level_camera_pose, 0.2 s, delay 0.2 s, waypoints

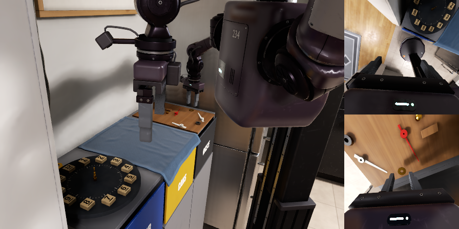R 133 500 1302, 0 100 0, -70 0 72, 40. L -25 211 447, 0 100 0, 15 0 99, 110. Base. Camera 553, 2 40 91, 100 -5 0
R533625576500600500430500572040 L494553362500600500515500599110 B500500500

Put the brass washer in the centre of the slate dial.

R533631576500600500430500571040 L494553362500600500514500599110
